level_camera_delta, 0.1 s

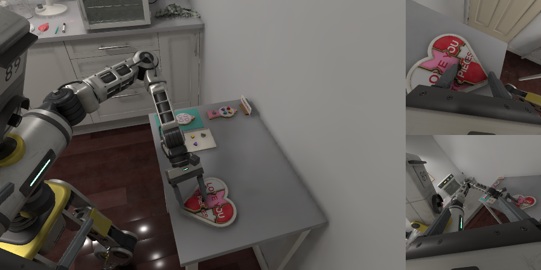R -215 348 186, 17 18 97, 89 39 -23, 110. L -10 748 445, 32 71 -63, -89 -2 -46, 70. Base. Camera 790, 2 71 70, 100 -3 0

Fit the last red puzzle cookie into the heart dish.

R500500500 L500504501500500500497 B500500500
